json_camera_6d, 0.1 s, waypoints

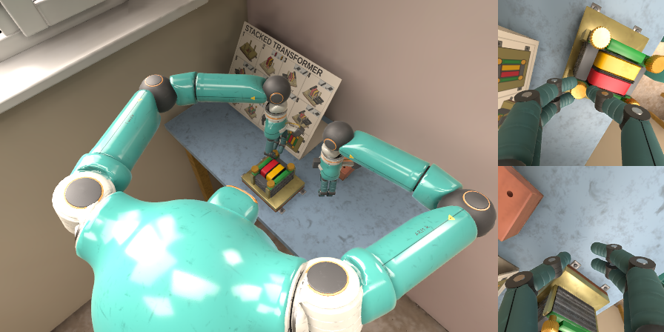R 226 56 949, 5 55 84, -3 84 -54, 25, tips 0 -22 145, 12 21 147, -12 20 146. L 81 -45 978, 5 63 78, -49 69 -53, 12, tips 0 15 145, 12 -13 146, -12 -16 146. Base. Camera 916, -6 -54 -84
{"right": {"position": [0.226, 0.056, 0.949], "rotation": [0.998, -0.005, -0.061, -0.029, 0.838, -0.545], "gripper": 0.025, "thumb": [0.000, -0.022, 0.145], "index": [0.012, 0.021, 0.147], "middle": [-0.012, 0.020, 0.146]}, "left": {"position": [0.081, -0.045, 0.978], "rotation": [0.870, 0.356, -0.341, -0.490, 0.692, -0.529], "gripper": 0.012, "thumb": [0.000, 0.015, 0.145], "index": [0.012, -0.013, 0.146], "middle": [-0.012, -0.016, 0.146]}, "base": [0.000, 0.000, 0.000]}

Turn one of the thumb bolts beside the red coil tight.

{"right": {"position": [0.225, 0.056, 0.948], "rotation": [0.998, -0.004, -0.059, -0.029, 0.837, -0.546], "gripper": 0.025, "thumb": [0.000, -0.022, 0.145], "index": [0.012, 0.020, 0.147], "middle": [-0.012, 0.021, 0.146]}, "left": {"position": [0.078, -0.046, 0.979], "rotation": [0.514, 0.653, -0.556, -0.857, 0.423, -0.295], "gripper": 0.000, "thumb": [0.000, 0.002, 0.140], "index": [0.012, -0.005, 0.144], "middle": [-0.012, -0.004, 0.143]}, "base": [0.000, 0.000, 0.000]}
